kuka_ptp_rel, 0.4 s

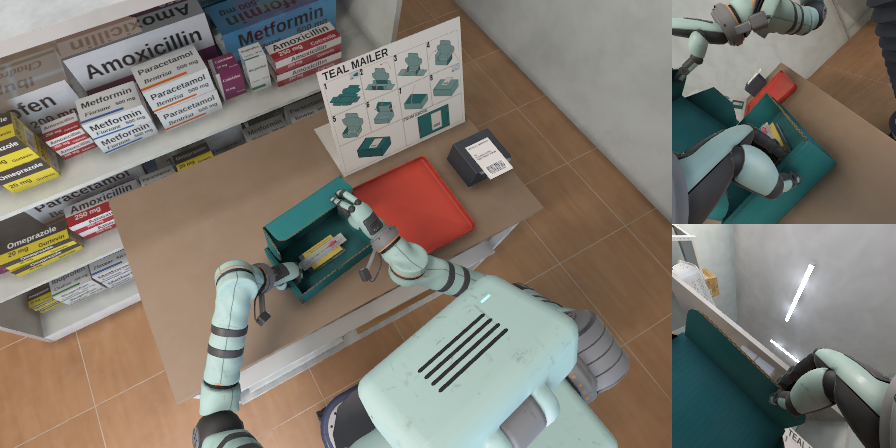R joints 28 25 -33 123 -39 -41 78, 545 -65 953, 90 27 -34, 32 9 94, 0, tips 14 35 104, 18 44 106, 4 44 104. L joints 39 27 -19 104 94 -103 -5, 480 90 777, 0 -3 -100, -18 98 -3, 4, tips 13 -30 104, 18 -47 105, 4 -47 105. Torso joints 172. Base. Camera 177 127 1719, 38 -20 -91, -46 -89 0

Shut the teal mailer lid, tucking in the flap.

R: PTP_REL {A1 -3.08, A2 -5.80, A3 2.90, A4 -7.71, A5 -25.31, A6 11.16, A7 14.61}
R: SET_index({index_x -0.5, index_y -1.4, index_z -0.5})
R: SET_middle({middle_x 0.5, middle_y -1.4, middle_z -0.8})
L: PTP_REL {A1 -0.02, A2 0.00, A3 0.02, A4 -0.04, A5 0.01, A6 0.02, A7 -0.06}
L: GRIP(0.0)
